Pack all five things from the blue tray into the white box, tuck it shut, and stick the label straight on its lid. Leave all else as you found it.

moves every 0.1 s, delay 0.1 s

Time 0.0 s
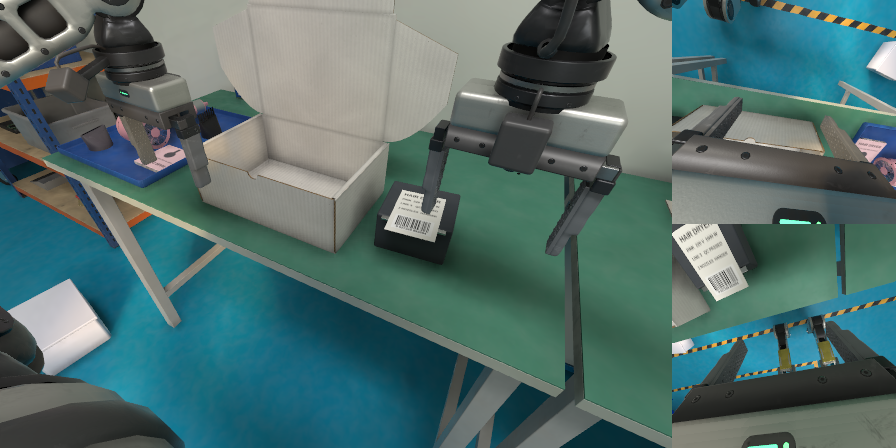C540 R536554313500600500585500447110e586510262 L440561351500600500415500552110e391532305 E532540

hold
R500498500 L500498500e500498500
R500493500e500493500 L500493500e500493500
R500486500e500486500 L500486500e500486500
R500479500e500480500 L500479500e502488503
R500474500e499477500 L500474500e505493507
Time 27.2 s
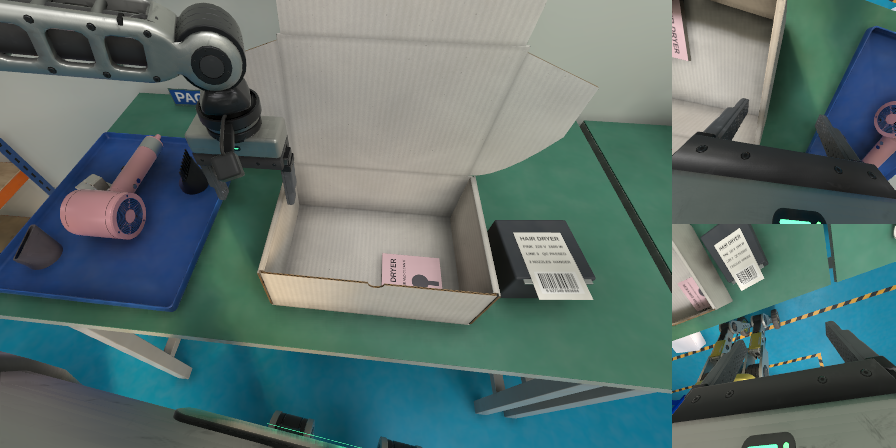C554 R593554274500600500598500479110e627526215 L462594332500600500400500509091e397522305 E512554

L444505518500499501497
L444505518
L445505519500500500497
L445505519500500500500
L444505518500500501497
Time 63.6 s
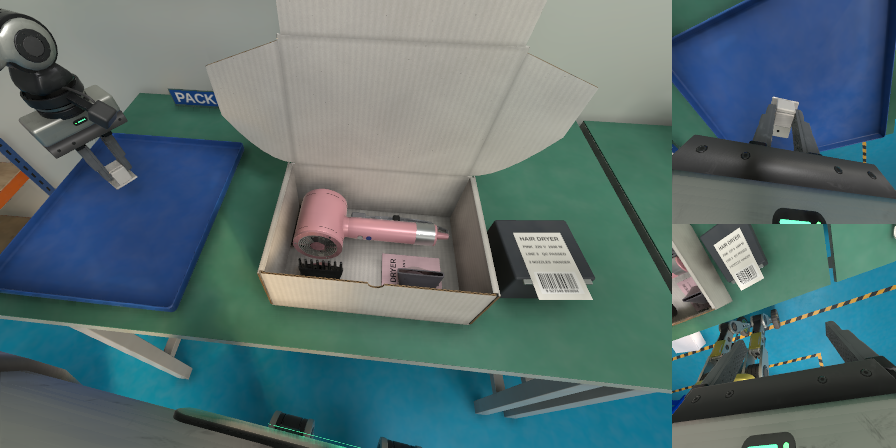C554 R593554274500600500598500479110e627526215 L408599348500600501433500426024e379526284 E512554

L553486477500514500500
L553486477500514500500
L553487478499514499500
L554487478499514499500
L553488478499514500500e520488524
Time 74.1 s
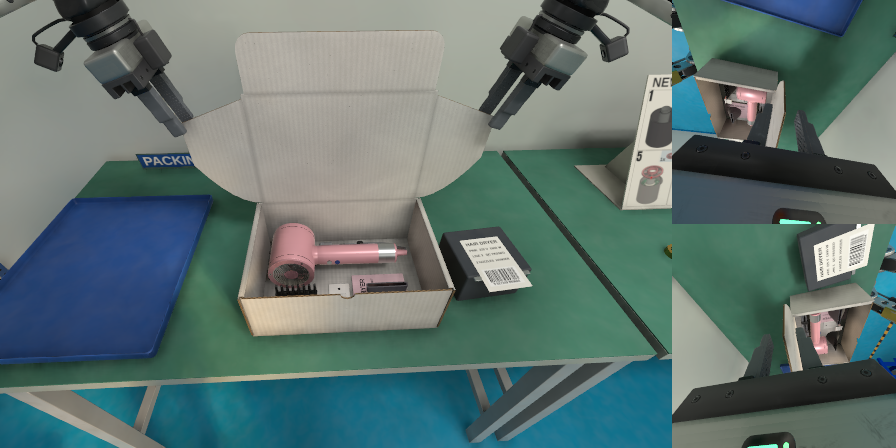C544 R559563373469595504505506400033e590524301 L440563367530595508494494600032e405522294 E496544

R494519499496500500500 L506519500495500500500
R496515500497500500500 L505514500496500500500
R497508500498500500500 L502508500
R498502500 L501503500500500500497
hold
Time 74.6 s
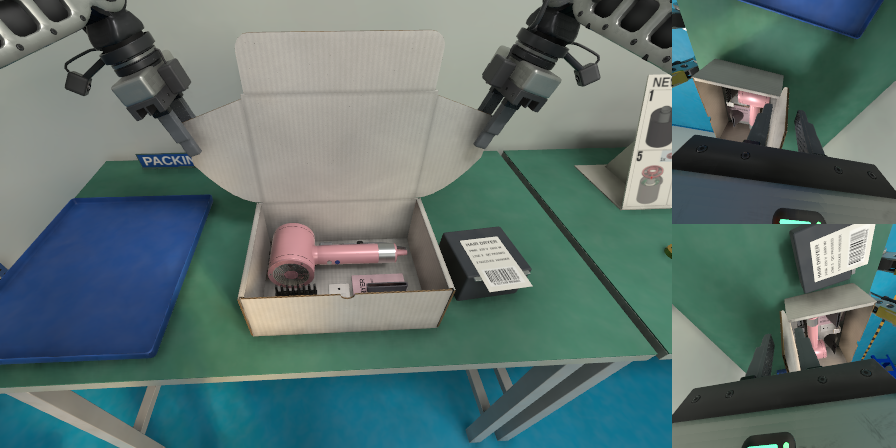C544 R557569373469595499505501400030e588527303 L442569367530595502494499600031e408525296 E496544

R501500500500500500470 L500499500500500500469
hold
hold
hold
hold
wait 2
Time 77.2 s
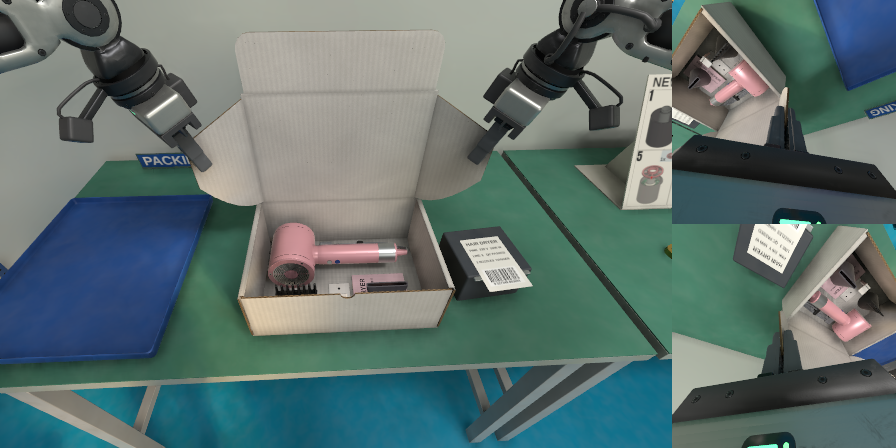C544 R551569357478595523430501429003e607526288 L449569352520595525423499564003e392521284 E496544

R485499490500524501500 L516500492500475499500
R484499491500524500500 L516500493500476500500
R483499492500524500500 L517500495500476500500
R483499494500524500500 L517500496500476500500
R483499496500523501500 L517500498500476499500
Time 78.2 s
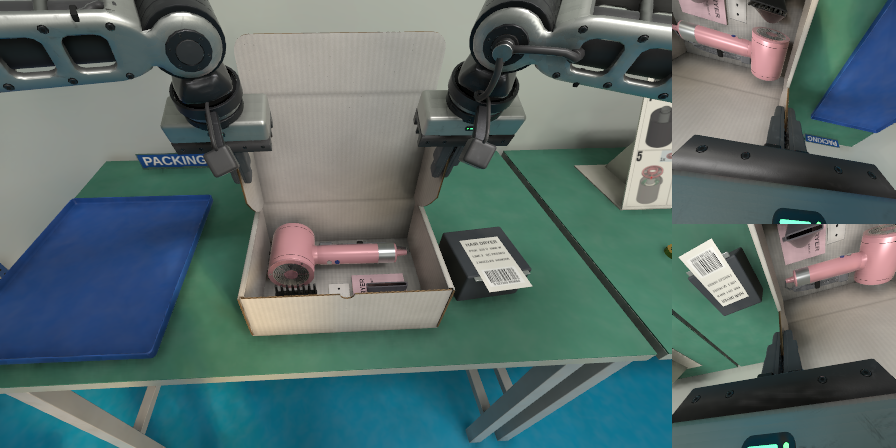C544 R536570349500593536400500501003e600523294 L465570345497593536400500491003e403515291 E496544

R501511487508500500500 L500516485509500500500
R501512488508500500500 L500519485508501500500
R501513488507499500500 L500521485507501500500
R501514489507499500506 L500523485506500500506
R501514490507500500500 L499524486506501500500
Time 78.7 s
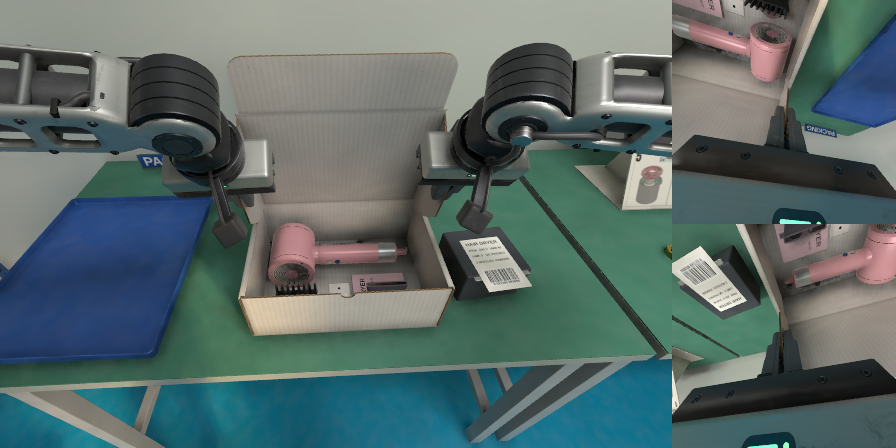C544 R537577343499585553400498500003e606527290 L465576339497583555400502491003e399518289 E496544

R501514491508500500500e506506495 L499525487506501500500
R501514492508500500500 L499526489506501500500
R501515493507500500500 L499527490506501500500
R501515493508500500500 L498526492506502501500
R501515494508500500500 L498524494505502501500e501514502
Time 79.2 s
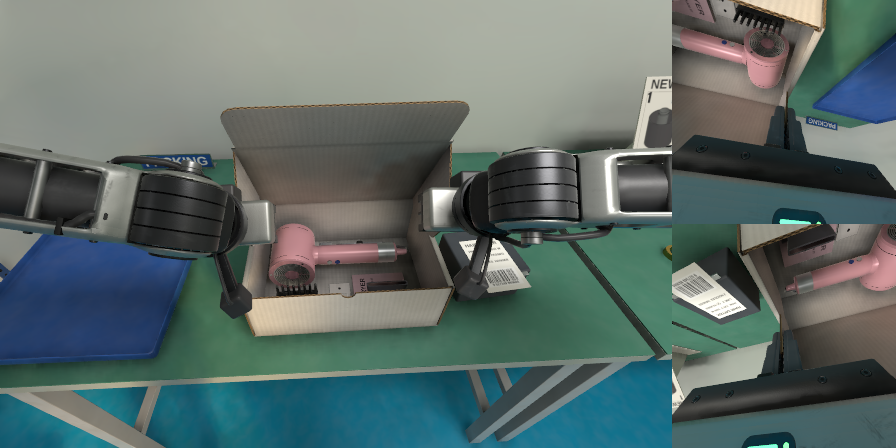C544 R537586338497574567400498498003e608534287 L465587333496573569400502493003e398526290 E496544

R501513495507499499500 L499517497
R501512496506499499500
R500508497504500499500
L499502502499500499500
hold
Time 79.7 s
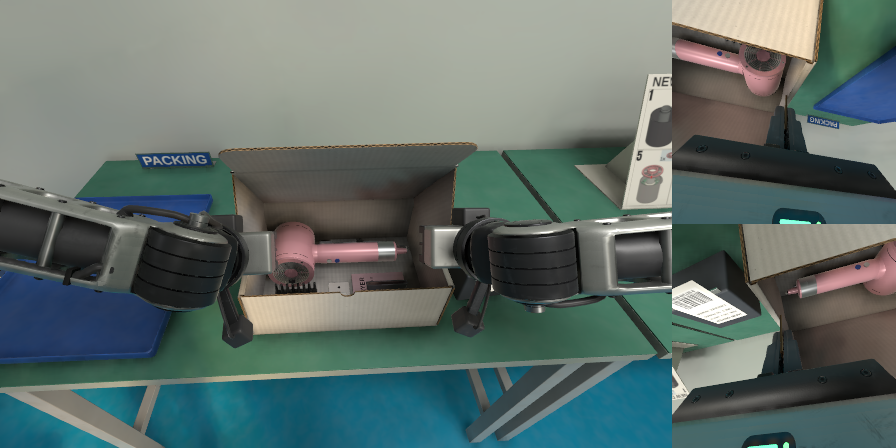C544 R538590335497565576400499497003e609538286 L465591331497570572400501495003e399527291 E496544

hold
L500500501499500500521
hold
hold
hold
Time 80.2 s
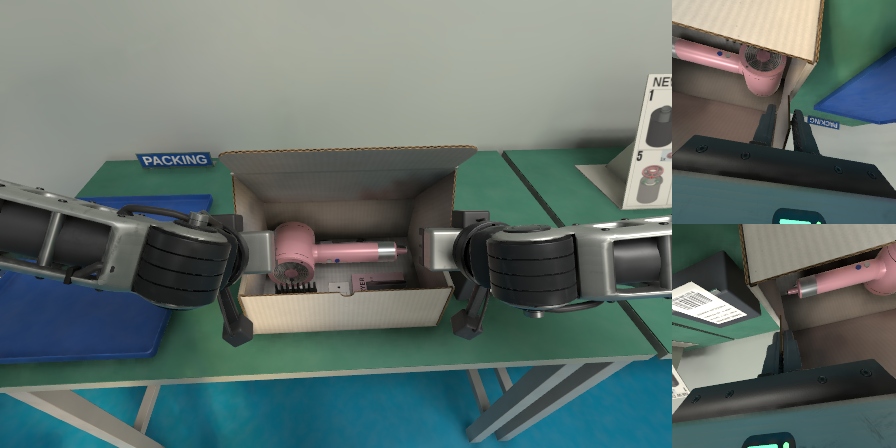C544 R538590335497564576400499497003e609538286 L465591332497570571400501494024e399527291 E496544

R500502500499500500500 L499500499498500500500
Re500496501 L500501497494500499500
L500502494489500499500
L500501491484500499500
L501494487481502501503
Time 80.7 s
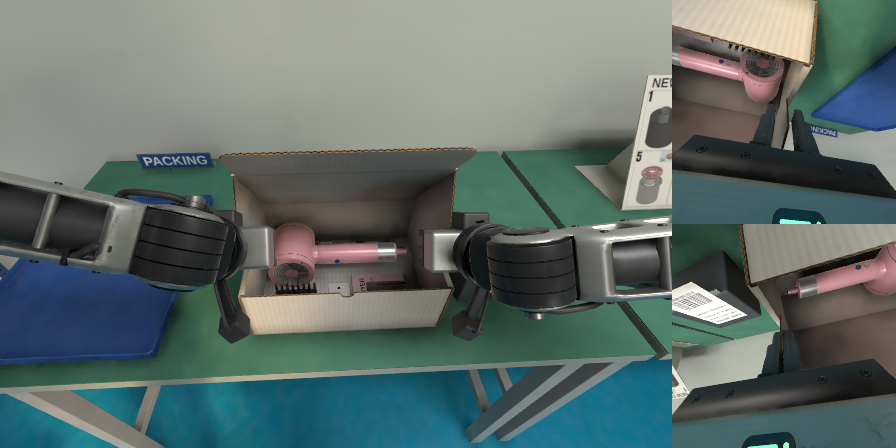C544 R538590335497564576400498497003e609538286 L465592329498581559400501494024e398525290 E496544

L502481480481508505500
L502470474483513508503
L501461471485515509500
L501456471486517510504e504468492
L502454473486518511500e509468494
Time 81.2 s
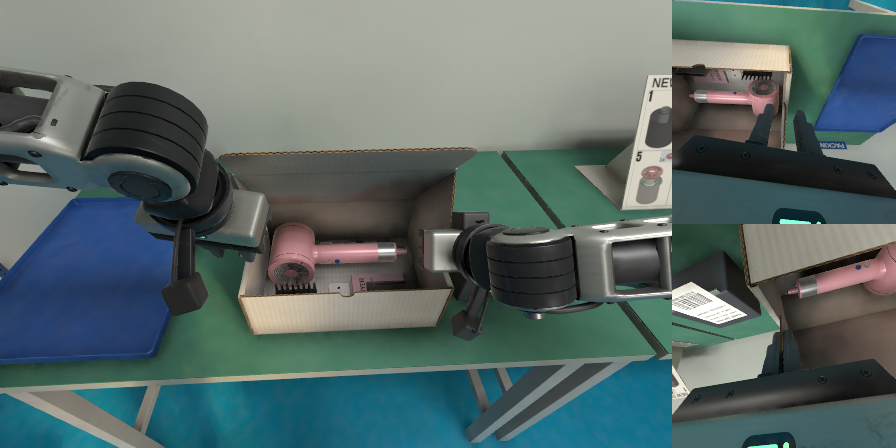C544 R538590335497564576400499497003e609538286 L466574316495594533402488519033e398511286 E496544

L505453478487519512506
L509452485488522511500
L514453495490525508509
L520455507493527505500
L524460517495528503510
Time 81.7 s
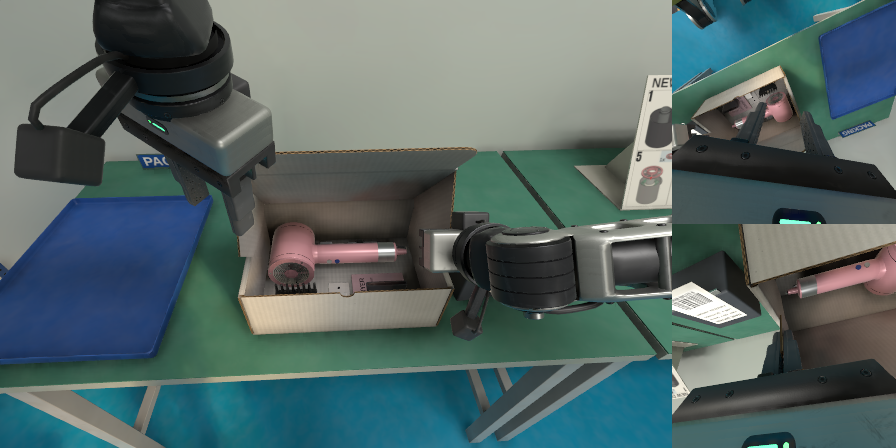C544 R538590335497564576400499497003e609538286 L472548310490598518423481561048e407499287 E496544

L526467524496529502500e527491509
L526478529496529502503
L525490531495528501500
L524503533494526499500
L521513533493524498500
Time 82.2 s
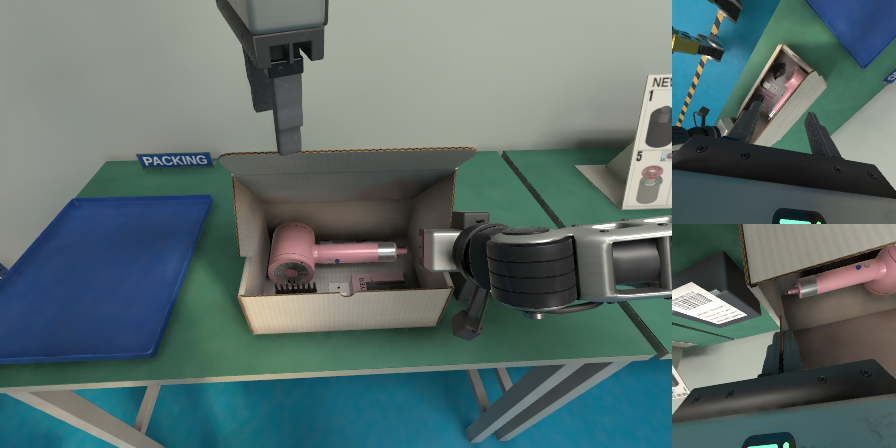C544 R538590335497564576400499497003e609538286 L486538325496599511465488593061e423499294 E496544

L518518531494522499500
L515519526495519499500
L510518517497514499503
L505516505499507499500
L502515496500502500500e497504501
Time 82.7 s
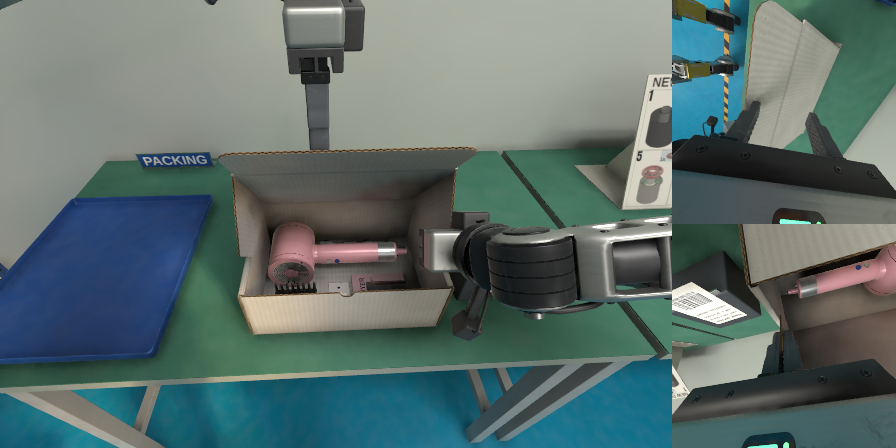C544 R538590335497564576400499497003e609538286 L494547336501600503495497600064e432507299 E496544

L501515492e494502500
L501516492
L500518493
L500520495
L500521498
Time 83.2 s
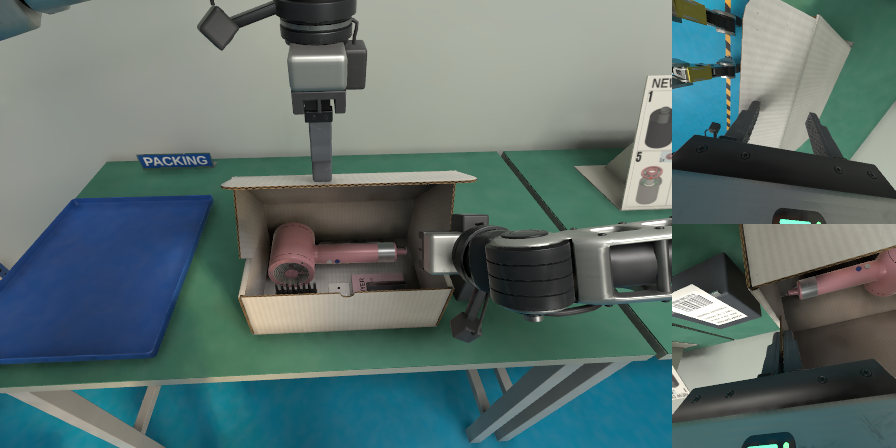C544 R538591335497564576400499497003e609538286 L494555332500600502495498600065e429510300 E496544

L500520501
L500519503
L500515504
L500509504
L499505503
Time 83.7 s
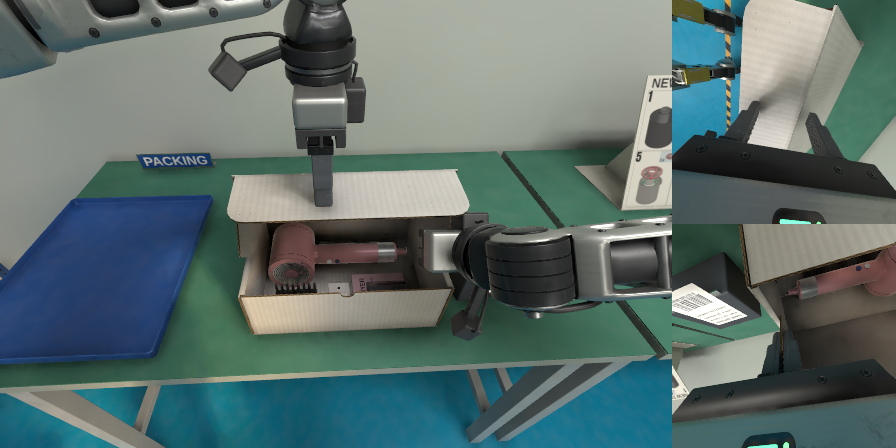C544 R538591336497565576400499497003e609538286 L494562332500600502495498600065e429513301 E496544

hold
hold
R500500500500500500521
hold
hold
hold
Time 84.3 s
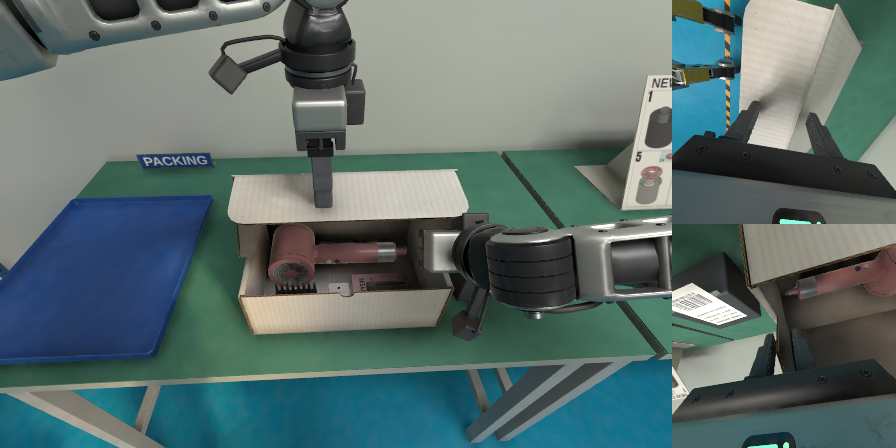C544 R538591335497565576400499497024e609538286 L494562332500600502495498600065e428514301 E496544

R500501498498500500500
R500502493494500499500
R501503487488500499500
R501504478481500499500
R504506472476500499500
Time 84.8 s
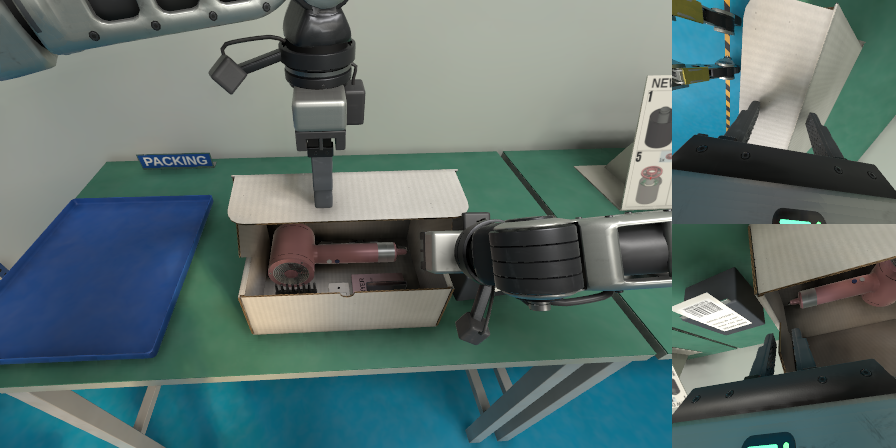C544 R538592329497577563400499497024e609535286 L494562332500600502495498600065e428514301 E496544

R507507470473500499500
R511507473474503503500
R517507481481510510500
R523509488487516514500 L499505502502500500500
R527510493488518515500 L500511502505500501500
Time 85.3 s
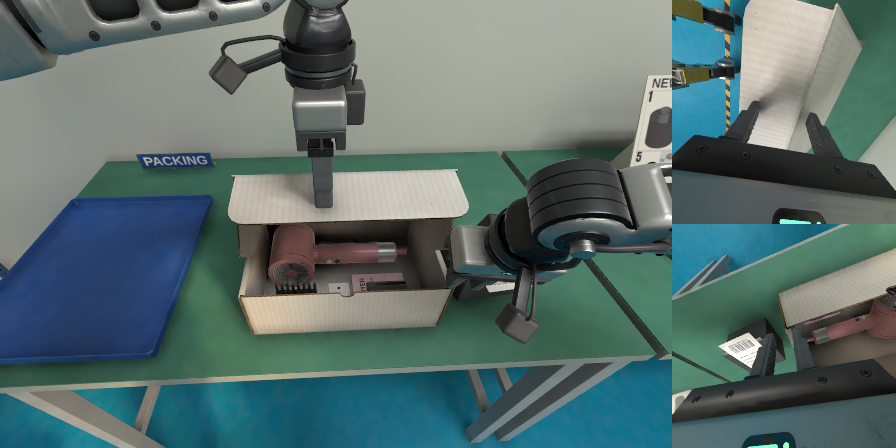C544 R546596317491595529402487512024e617534275 L494562332501600502495498600065e428514301 E496544

R529509497489518515500 L500515502507500501500
R529510500489518515500 L500517502509500500500
R528510502491514516500 L500518502509499500500
R525508504495507518500 L499518502509499501500e496501499
R524507506499501519500 L500518502509499501500e497500499
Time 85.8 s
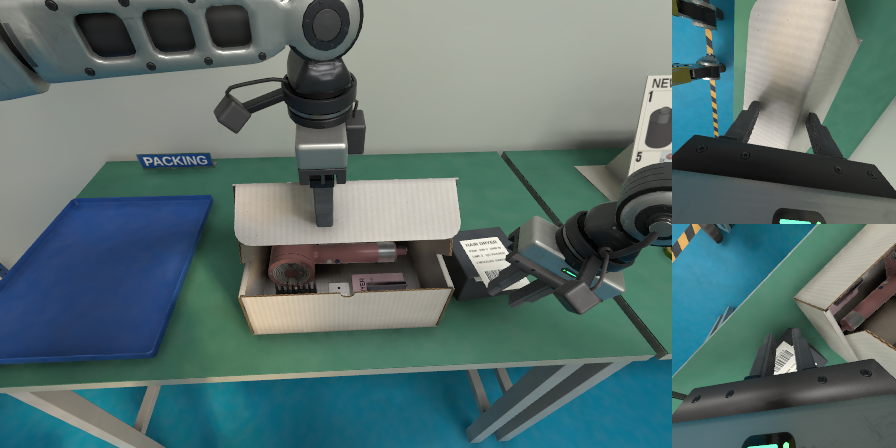C544 R561600316468593518417463541024e626534254 L494570331499599516496484599065e426515301 E496544

R524507508501497520500 L500517504508500500500
R523507509503495521500 L500517505508500500500
R520507509504494521500 L499517504508499501500
R516507507505496520500 L500516501509499500500
R511508504506498519500 L500516498510500500500
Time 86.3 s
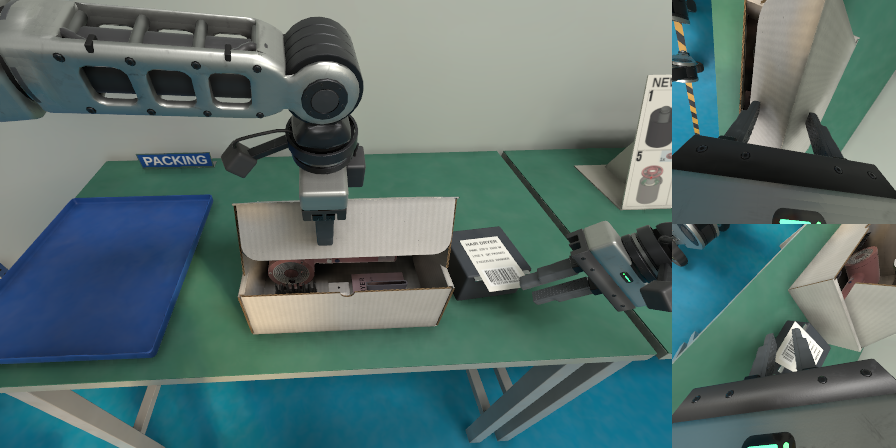C544 R573604321434572519435432533024e627534247 L494578332499595530496470595065e425517301 E496544

R507507502508502517500 L500515496510500500500
R504504503510508514500 L500514496510499500500
R502502503512513512500 L500514497509499500500
R501502502512514512500 L500513497509500501500
R502503502512514512500 L500510498507500501500
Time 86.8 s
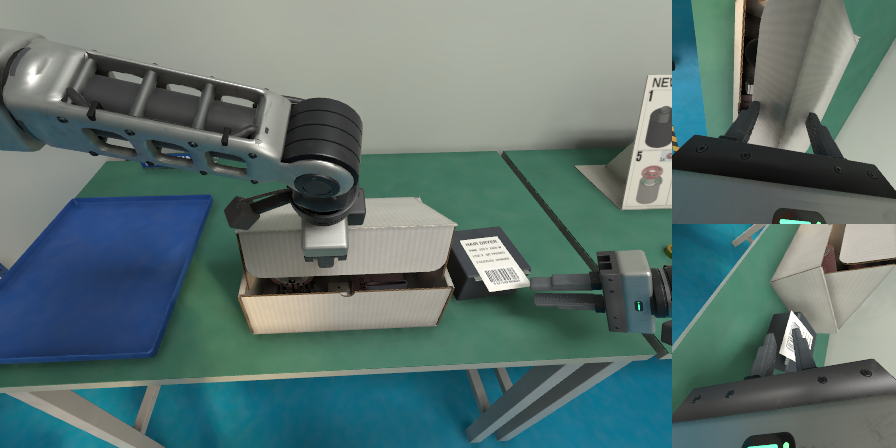C544 R575607322422547542461412526024e627535244 L494585329498589545496455589065e425519301 E496544

R502503502512515512500
R501503502512515512500
R501502501512514512500
R502503501512514511500
R502503500512515511500
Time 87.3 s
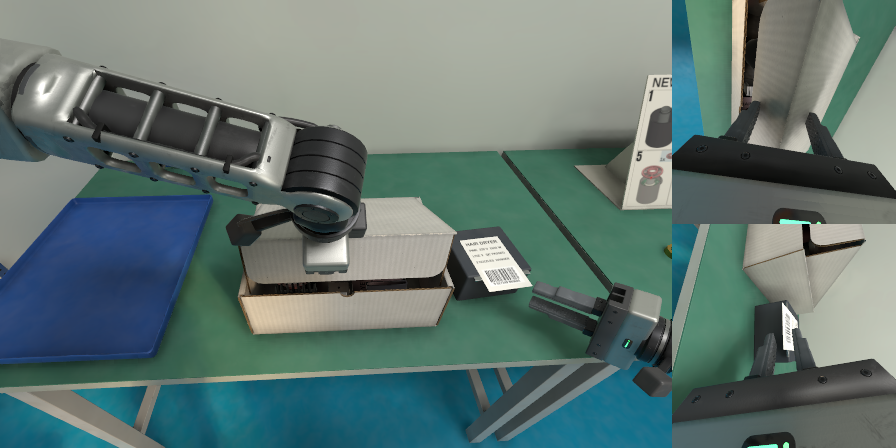C544 R576608322430518570487402512024e627538247 L494586328498588547496453588065e426519302 E496544

R503503499511514510500
R503503500508510507500
R501502500505506504500
R500500500502503502500
R500500500
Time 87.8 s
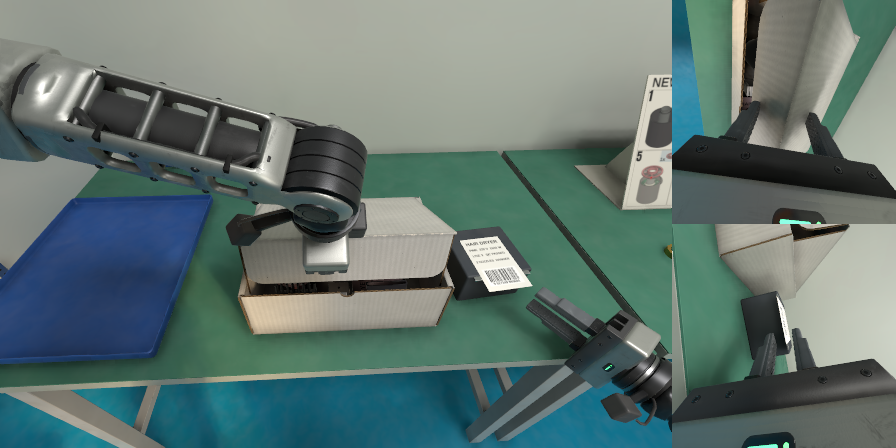C544 R577610321442500581500400500024e625543252 L494586328498588547496453588065e426519302 E496544

hold
hold
L499505500505499500500
L498510498508499499500
L498513498509500499500
L498513498508500500500e505505502
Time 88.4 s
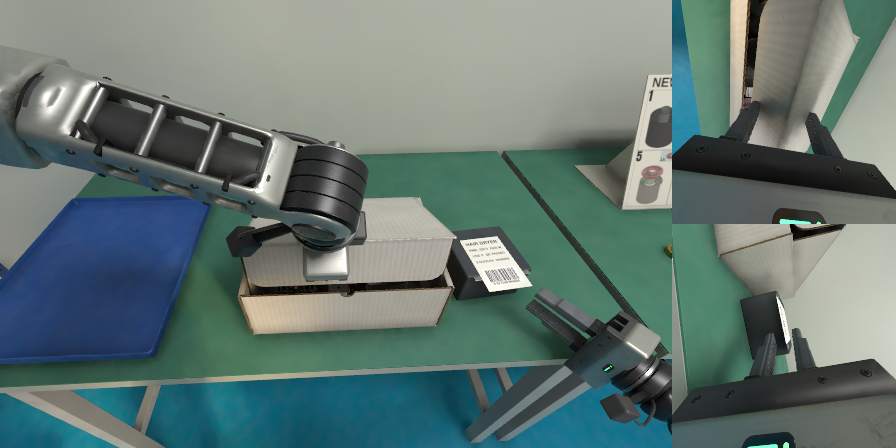C544 R577610321442500581500400500024e625543252 L494589327498585553496447585065e426521302 E496544

L499510499501500500500e504502501
L499507499493499500500
L499506499487499500497
L499506498484500499508
L499508497483500498500
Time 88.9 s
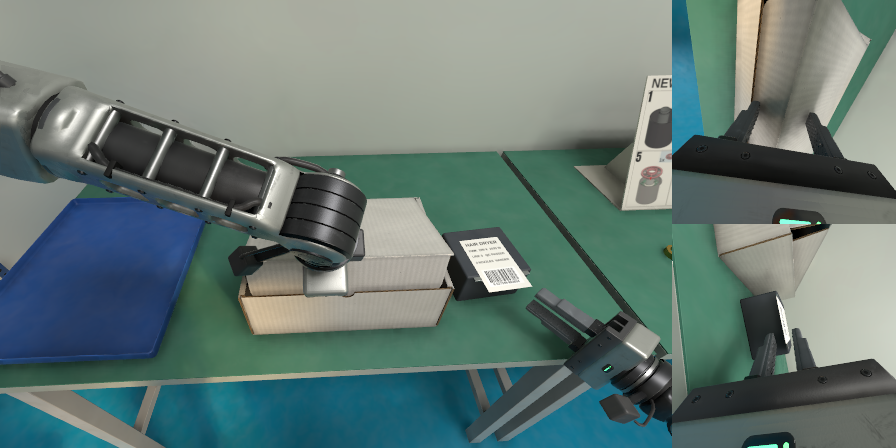C544 R577610321442500581500400500024e625544253 L494593326498589545496455589063e426522302 E496544

L500512496483500498500
L500514496485500499500
L500515497488499500500
L500515498491499500500
L500514499494500499500
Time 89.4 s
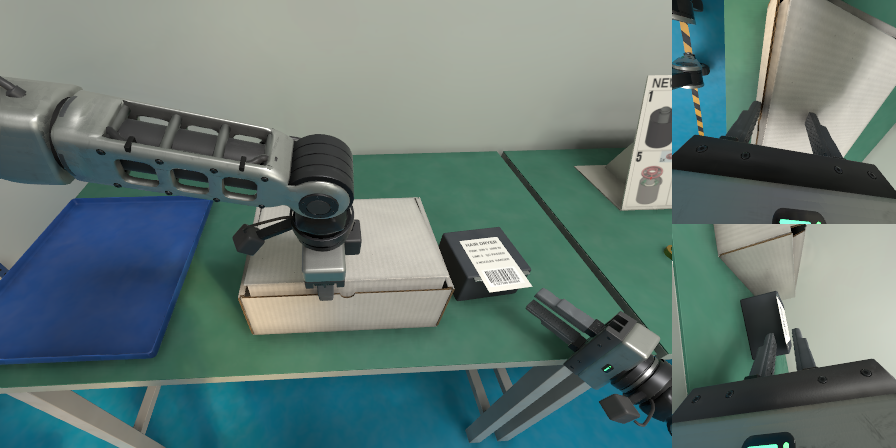C544 R577610321442500581500400500024e625544253 L494599324499598520495480598063e425528302 E496544

L500509500
hold
hold
L499494499500500501494
L499486499499500501479
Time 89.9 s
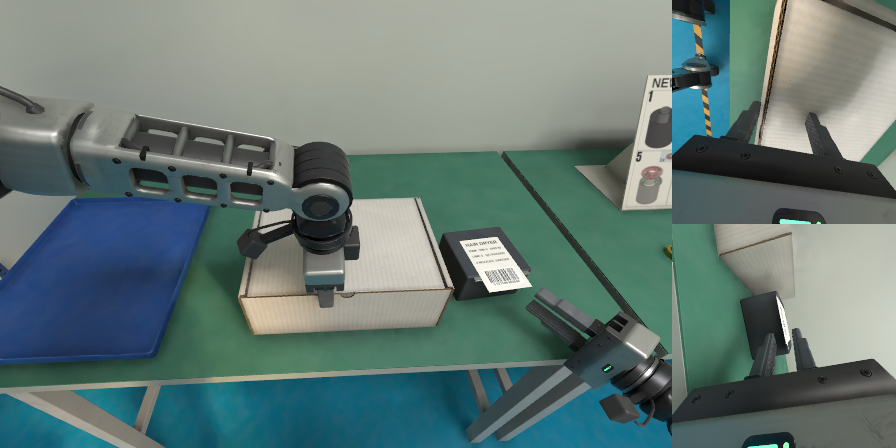C544 R577610321442500581500400500024e625544253 L494602323500599517495483598062e425529302 E496544

L496477504498501498500
L491471513497501495487e482486494
L485474521496500493500
L483477527495500492487
L481479530495501491500
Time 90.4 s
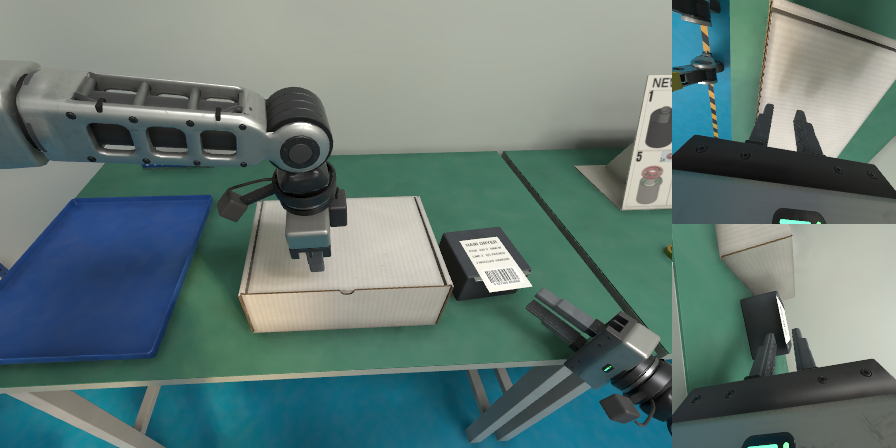C544 R577610321442500581500400500024e625543253 L489589330507599511495489599017e417525300 E496544

L481480530495501491491
L482481529496501492500
L483482527496501492495
L487486520497500494500
L492491513498500496500
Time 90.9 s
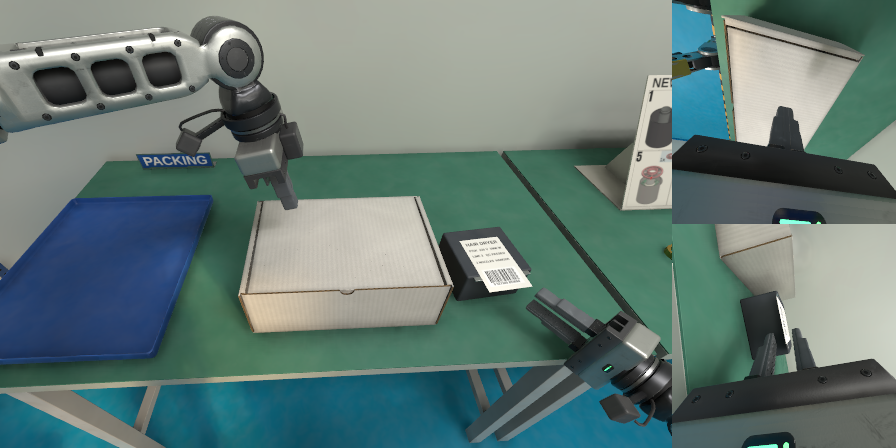C544 R577610321442500581500400500024e625543252 L479578345523597502496499600000e411526297 E496544

L497496507
L499499502
hold
hold
hold
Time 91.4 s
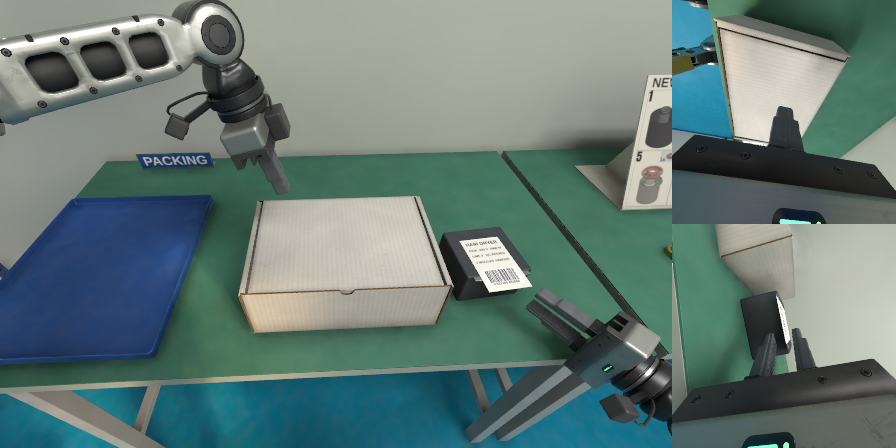C544 R577610321442500581500400500024e625543252 L478577348526597501496500600000e412526298 E496544

hold
R496500505
R492500510500500500497
R490500512
R491500512
R492500512
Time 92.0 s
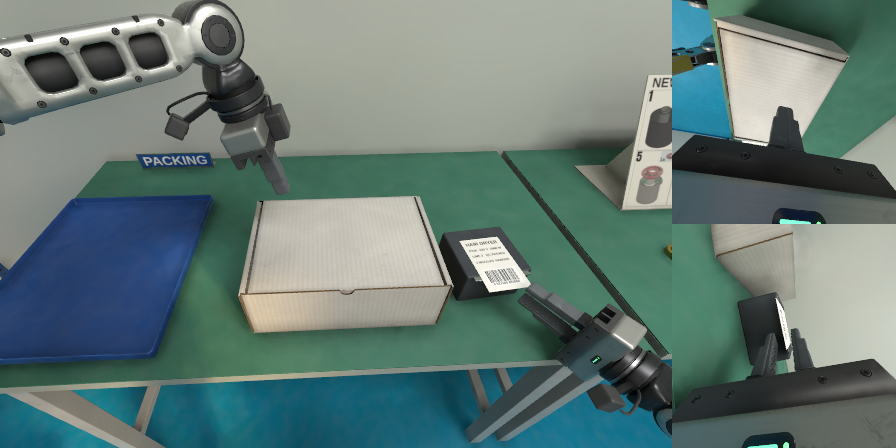C544 R574610325442500581500400500021e624545255 L478577348526597501496500600000e412526298 E496544

R492500511
R495500506
hold
hold
R500500500500500500479
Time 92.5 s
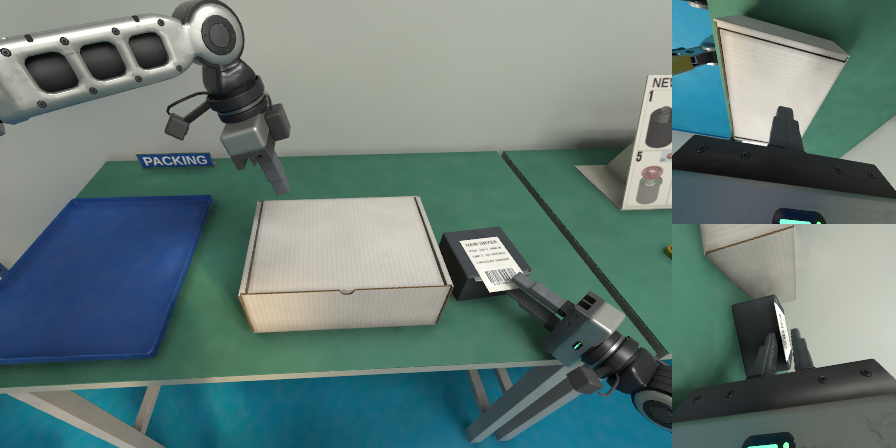C544 R571610329442500581500400500021e624546257 L478577348526597501496500600000e412526298 E496544

hold
hold
hold
hold
hold
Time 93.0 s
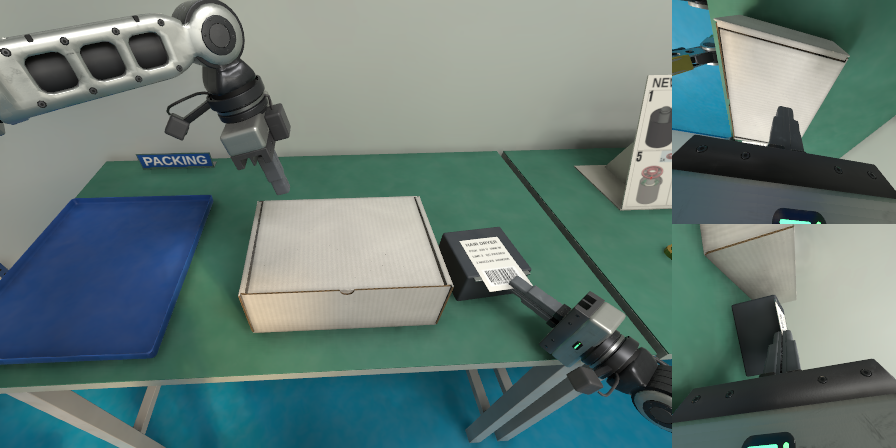C544 R571610329442500581500400500000e624546257 L478577348526597501496500600000e412526298 E496544

R501494499
R501486499
R501480499
R500477500501500500500
R498477500
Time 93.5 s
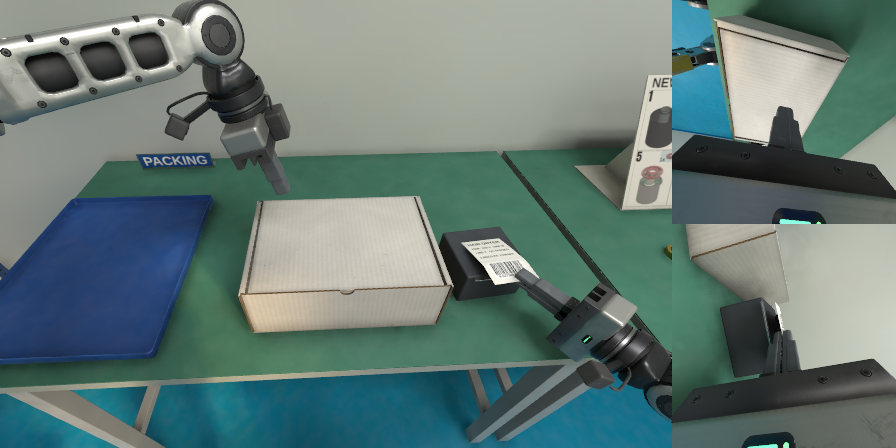C544 R571602329442500582500400500000e626541252 L478577348526597501496500600000e412526298 E496544

R496475500501501500500
R491469500
R485466501500502500500
R474468502500503501500
R464475501500503501500
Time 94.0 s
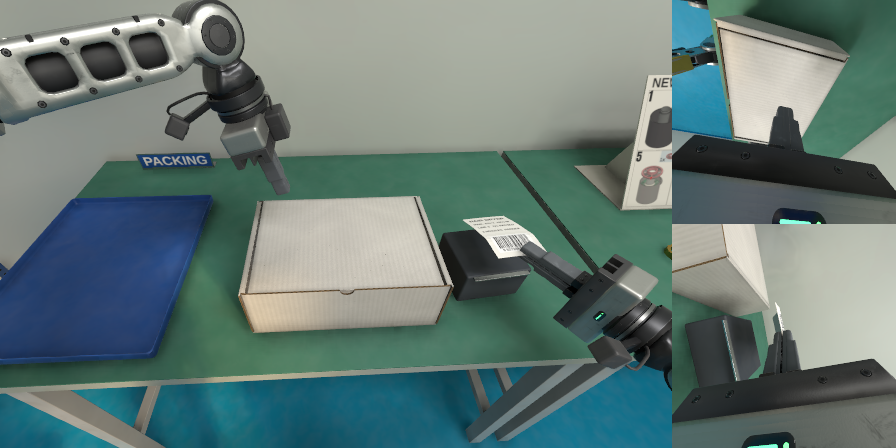C544 R564586329445499583500400499000e627535244 L478577348526597501496500600000e412526298 E496544

R457485501500502500500
R452494501500502500500
R450499500500503500500e490518541
R451500500500503500500
R452501501500503499500
